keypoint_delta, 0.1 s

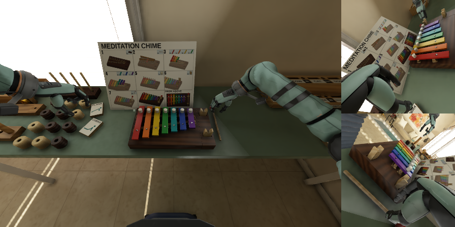R 211 405 357, -1 100 0, -100 -1 1, 13, tips 13 21 105, 13 57 106, 5 37 62. L -295 283 259, 0 100 0, -58 0 -82, 24, tips 12 -14 104, 12 -65 105, 6 -37 62. Base. Head 0 34. Camera 1235, 0 77 64, 100 0 0

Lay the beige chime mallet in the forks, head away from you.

R500502500504499500495499501t500500500i500500500m500500500 L496500501498501496503501504t500500500i500500500m500500499 B500500500 E500500
